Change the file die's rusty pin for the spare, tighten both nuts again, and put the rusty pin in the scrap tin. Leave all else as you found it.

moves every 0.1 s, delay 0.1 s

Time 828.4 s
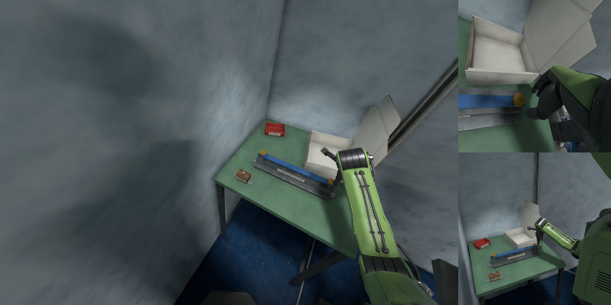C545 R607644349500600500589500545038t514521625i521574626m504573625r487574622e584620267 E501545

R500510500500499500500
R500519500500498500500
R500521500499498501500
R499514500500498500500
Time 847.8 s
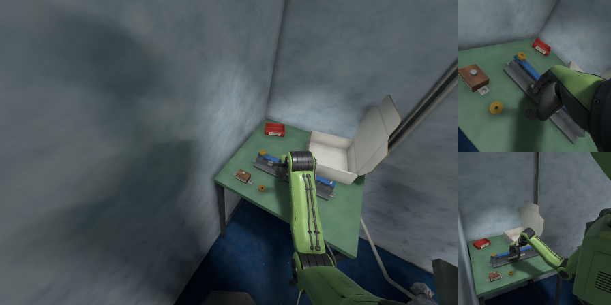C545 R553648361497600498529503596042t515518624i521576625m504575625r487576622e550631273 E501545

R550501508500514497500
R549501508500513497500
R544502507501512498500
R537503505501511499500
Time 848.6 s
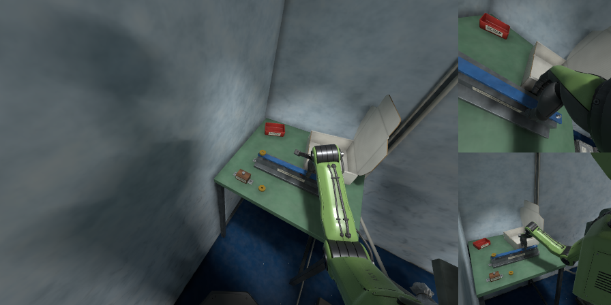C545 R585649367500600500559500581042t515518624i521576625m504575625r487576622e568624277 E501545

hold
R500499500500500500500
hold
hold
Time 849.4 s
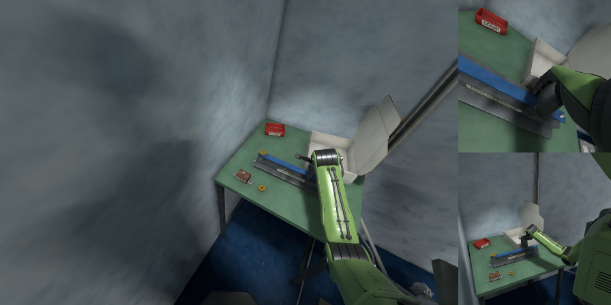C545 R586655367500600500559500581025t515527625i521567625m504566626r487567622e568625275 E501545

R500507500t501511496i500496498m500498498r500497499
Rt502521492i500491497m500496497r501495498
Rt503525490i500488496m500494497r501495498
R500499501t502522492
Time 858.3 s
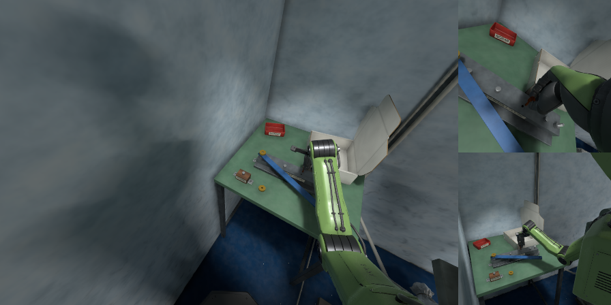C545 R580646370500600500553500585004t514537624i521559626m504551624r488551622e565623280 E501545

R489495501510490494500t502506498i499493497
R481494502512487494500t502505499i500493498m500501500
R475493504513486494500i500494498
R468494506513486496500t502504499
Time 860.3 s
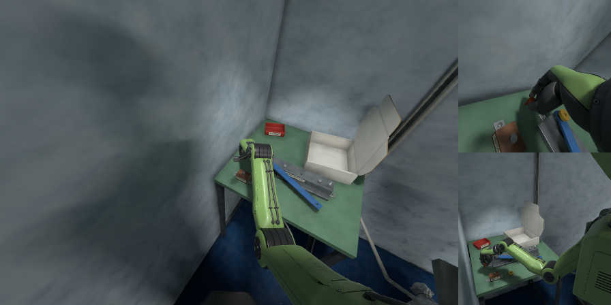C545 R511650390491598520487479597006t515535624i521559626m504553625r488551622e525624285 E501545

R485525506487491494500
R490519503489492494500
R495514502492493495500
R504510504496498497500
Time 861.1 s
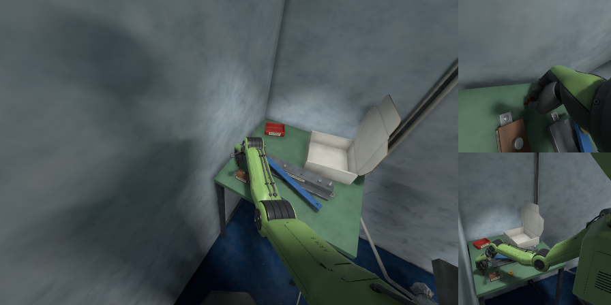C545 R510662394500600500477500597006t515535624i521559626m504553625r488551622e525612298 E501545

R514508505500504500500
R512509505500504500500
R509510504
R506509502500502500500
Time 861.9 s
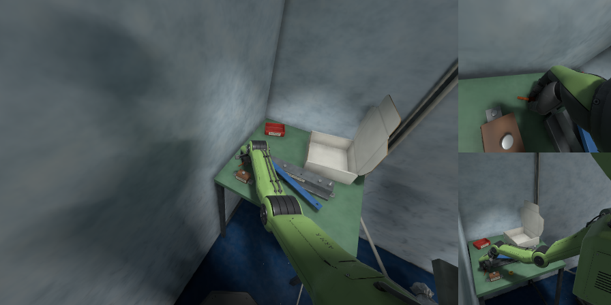C545 R516668396500600499483500599006t515535624i521559626m504553625r488551622e529610300 E501545

Rt500502500i500498500
Rt499500500i500499500
Rt500499500i500501500m500502500r500502500
Rt500497500i500503500m500503500r500503500
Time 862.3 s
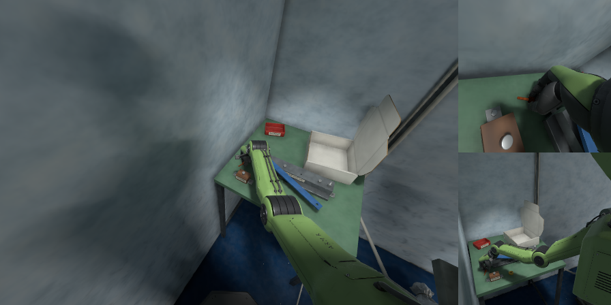C545 R516668396500600500483500599008t515534625i521560626m504553625r488551622e529610300 E501545

Rt501496500i500504500m500505500r500505500
Rt501493499i500507499m500511500r500510500
Rt500494500m500511500r500510500
Rr500511500
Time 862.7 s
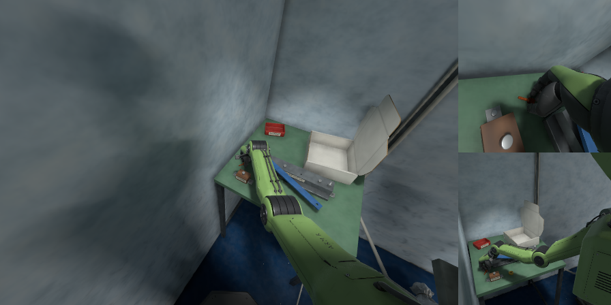C545 R516668396500600500483500599023t515527624i521566625m504564625r488561622e529610300 E501545

Rt500499500
hold
R500497500
R500492500
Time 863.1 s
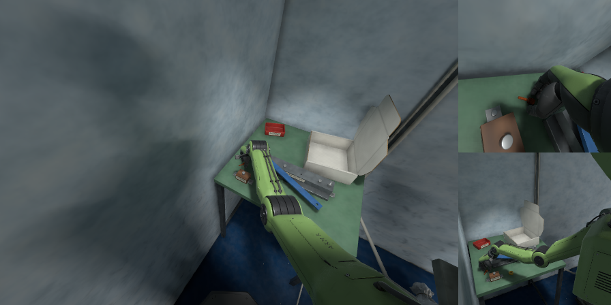C545 R516668396500600500483500599026t515526624i521568625m504567625r488568622e529610300 E501545

R500487499
R500485496
R500481492500499500500
R500476488
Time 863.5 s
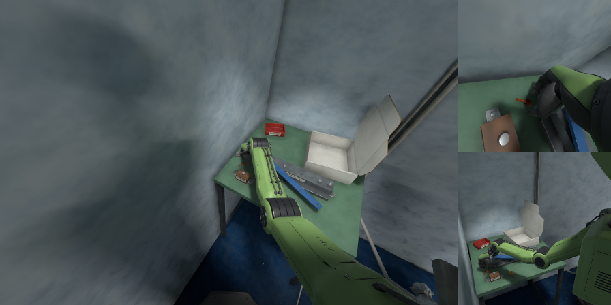C545 R516663395500600500483500599026t515527624i521568625m504567625r488568622e529611299 E501545

R500474482500498500500
R501475474500498500500
R501482468500498500500
R501493466500498500500
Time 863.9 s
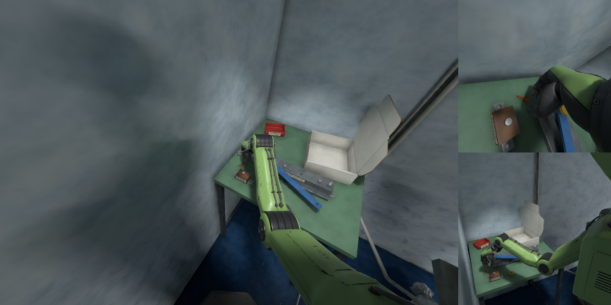C545 R517652387500600500481500598026t515526624i521568625m504567625r488568622e528618293 E501545

R501502470
R501506478
R500504487
R500503494
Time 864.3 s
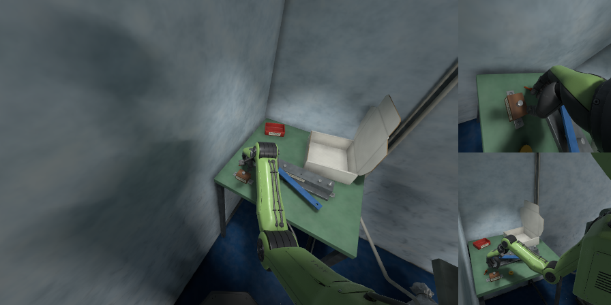C545 R517653376500600500479499598026t515526624i521568625m504567625r488568622e527626284 E501545

hold
hold
hold
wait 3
R494510498500498500500t500505500i500495500m500495500r500495500
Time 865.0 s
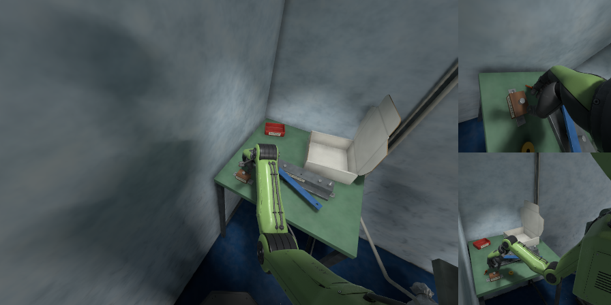C545 R517653375500600500479500598026t515526624i521568625m504567625r488568622e527626282 E501545

R488519497500496500500
R488521497499496500500t500505500i500495500m500495500r500495500
R493514499t500504500i500495500m500495500r500495500
R497507499500499500500t500504500i500495500m500495500r500495500
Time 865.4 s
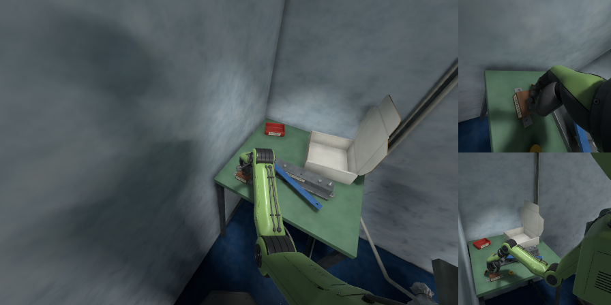C545 R514659374500600500476500597017t515531624i521563625m504562625r488563622e525627281 E501545

Rt500504500i500495500m500495500r500495500
Rt500504500i500495500m500495500r500494500
R500501500t500499500i499500500m500495500r500495500
Rm500495500r500494500
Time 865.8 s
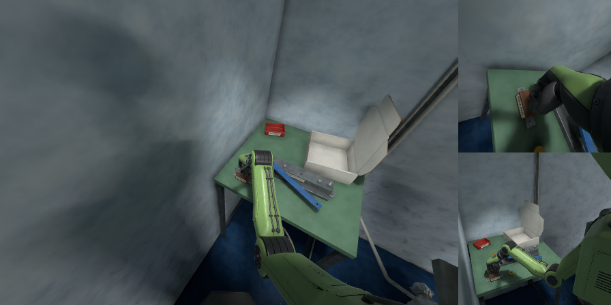C545 R513660374500600500475500597008t515534625i522559626m504556625r488557622e525627280 E501545

Rt500504499i499496499m500500499
Rt501509497i500493498r500497500
Rt501514497i500491498m500500499
R500499500t501513496i500491497m500498499
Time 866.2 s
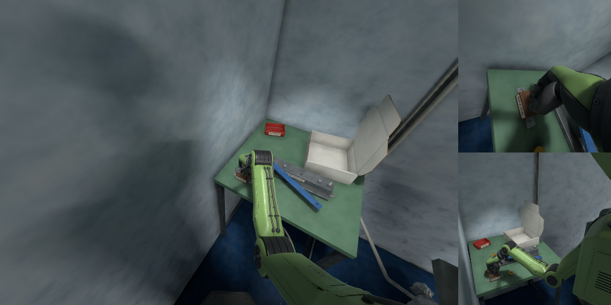C545 R513660374500600500475500597007t515534624i521558626m504555625r488551622e525627280 E501545

R500496500m500497499
R500490500
R500484500t502510497i499490497
R500481500500499500500
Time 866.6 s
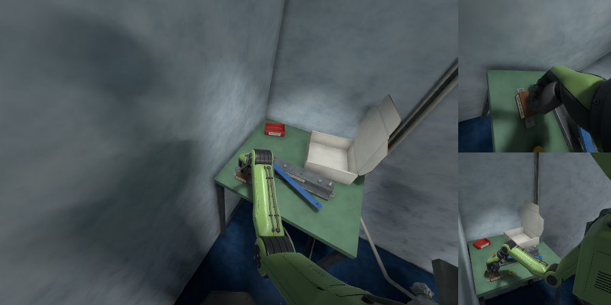C545 R513659374500600499475501597005t515536624i522558626m504554625r488550622e525627280 E501545

R500480500
R500482500
R500487500
R500493500
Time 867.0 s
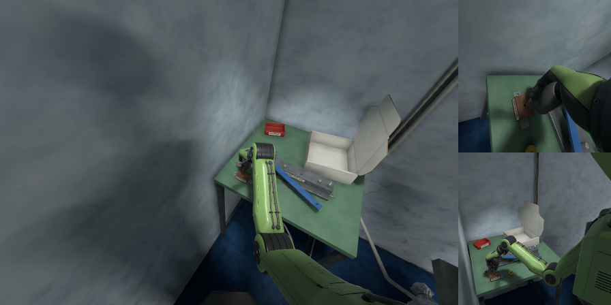C545 R513651374500600500474500597005t515536624i522558626m504554625r488550622e524626282 E501545

hold
hold
hold
R505497498506504502500
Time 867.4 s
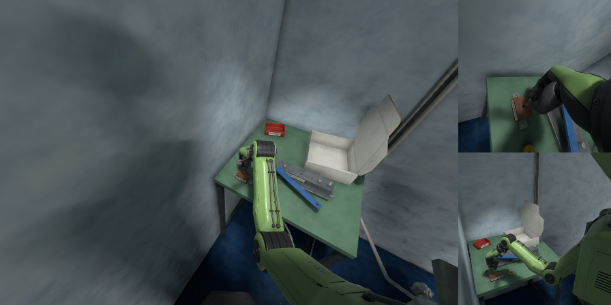C545 R513649374500600499474500596005t515536624i522558626m504554625r488550622e524625283 E501545

R510493495511509505500
R516491491514512506500
R520489491514512505500
R525490492514511504500
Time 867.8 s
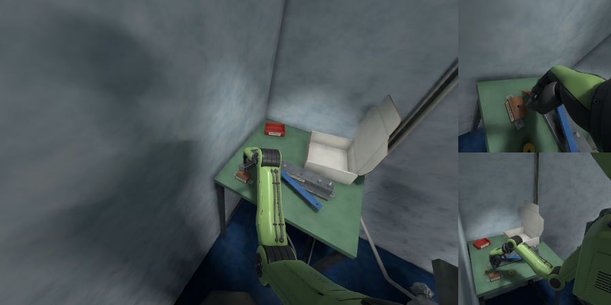C545 R517646372495599515486485598005t515536624i522558626m504554625r488550622e525630276 E501545

R529491492515511503500
R534494492515510501500
R537497491515509500500
R539500491515508499500
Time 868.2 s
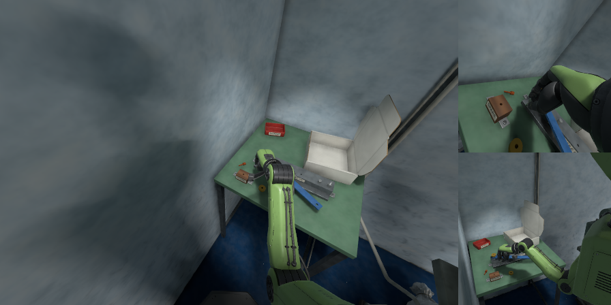C545 R530643370496593536501464593005t515536624i522558626m504554625r488550622e532636265 E501545

R539502492514507499500
R539500497505506498500
R538498501494507499500
R539497505488509500500
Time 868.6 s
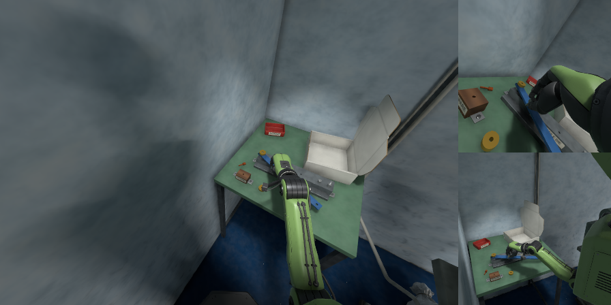C545 R545643368502588547510453588005t515536624i522558626m504554625r488550622e544639255 E501545

R539499506486510500500
R540498506485511500500
R540499505485512501500i499489496m500499500
R538502505486513502500
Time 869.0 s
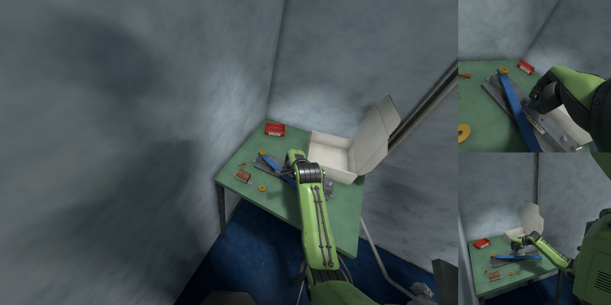C545 R561643369506596528523471593005t515536624i522558626m504554625r488550622e555634264 E501545

R535504506487514503500
R531506506487514504500t502509497i498491496
R526506505487513505500t502510497i498490496
R520507504490511505500
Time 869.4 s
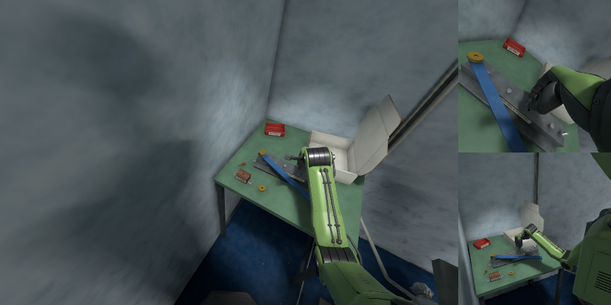C545 R575645371505600508542490590005t515536624i521558626m504554625r488550622e562628274 E501545

R515506502493509504500t502511496
R509503500497506502500t502508498i499492497m501500500
R503500500499502501500
hold
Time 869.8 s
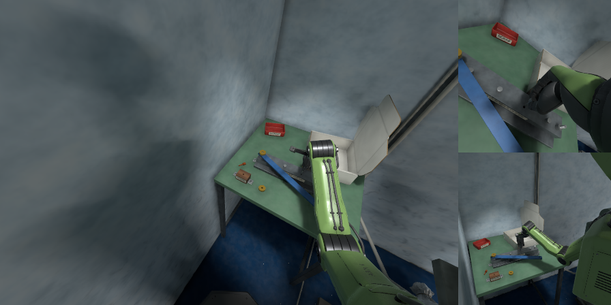C545 R580647371500600500552500585006t515535624i521558626m504554625r488550622e564623280 E501545

hold
R500500500
hold
Rt501509497
Ri500491497
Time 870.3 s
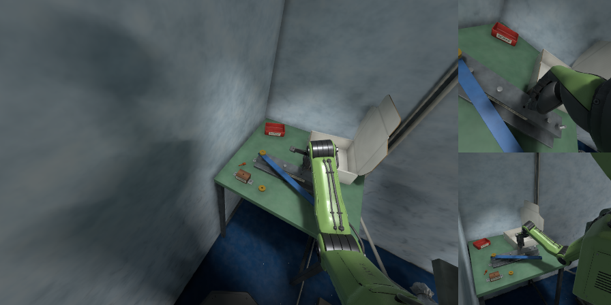C545 R580647371500600500552500586006t515535625i521558626m505554625r488550622e564623281 E501545

hold
Rt501509497m499499499
hold
Rt502510497
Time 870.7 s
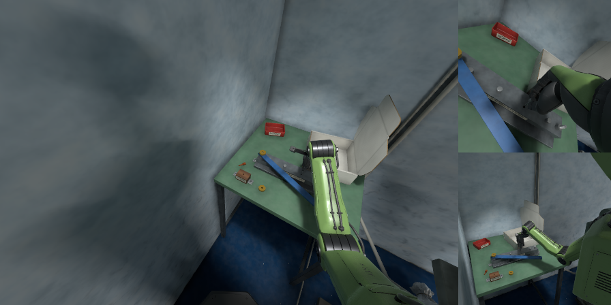C545 R580647371500600500552500586006t515535624i521558626m504554625r488550622e564623281 E501545

R500500500
R500504499
R500509498t502508498i499492497
R500510498
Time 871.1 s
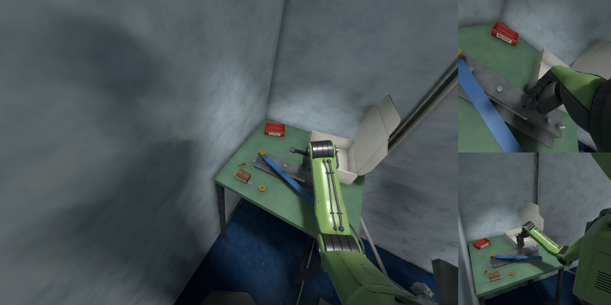C545 R580648371500600500552500586006t515536624i521558626m504554625r488550622e564623280 E501545

R500507499
R500504501m500500501
hold
hold
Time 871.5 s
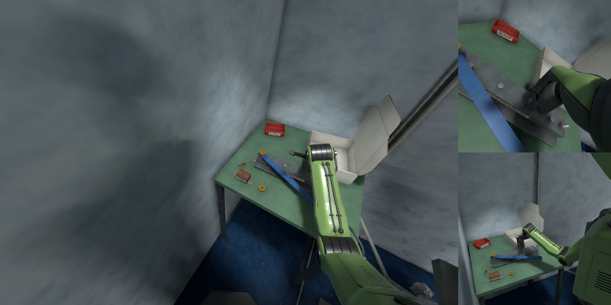C545 R580651371500600500552500586006t515535624i521558626m504554625r488550622e564624279 E501545

R499500499
R500500498
R501501499
hold
R500501501
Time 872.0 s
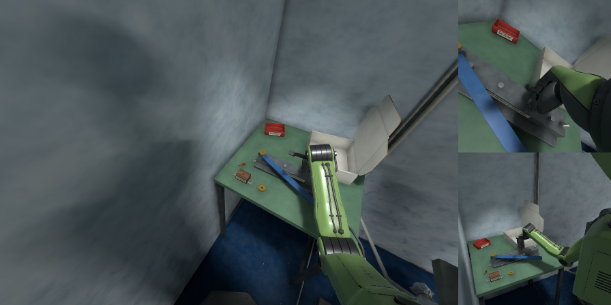C545 R580651370500600500552500586006t515535624i521558626m504554626r488550622e564624279 E501545

R499501501
R499502500t501508498m501499499
hold
hold
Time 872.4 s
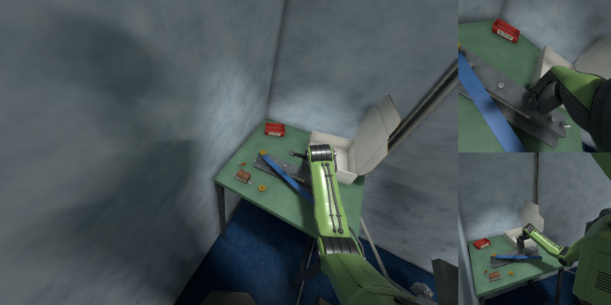C545 R580652371500600500551500586006t515535624i521558626m504554626r488550622e564624279 E501545

hold
R500505500
R500511500501499500500
R499513499
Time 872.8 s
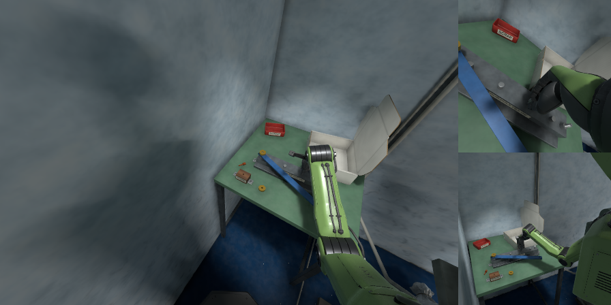C545 R580652371500600500551500586006t515535624i521558626m504554625r488550622e564625279 E501545

R499511499500499500500
R500506500
hold
R500500500t501509497
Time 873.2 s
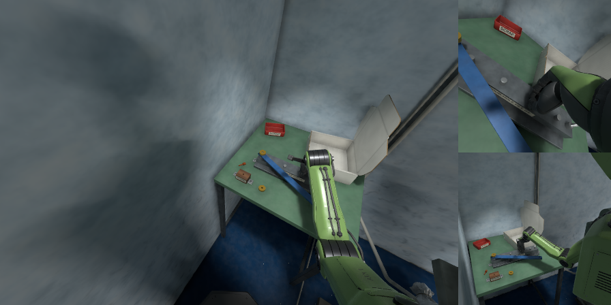C545 R580657371500600500550500586006t515535624i521558626m504554625r488550622e564626277 E501545

Rt501510497
Rt501507498i500494498
R500499500t500502500i500498500
R500498500t500499500i500501500m500501500r500501500
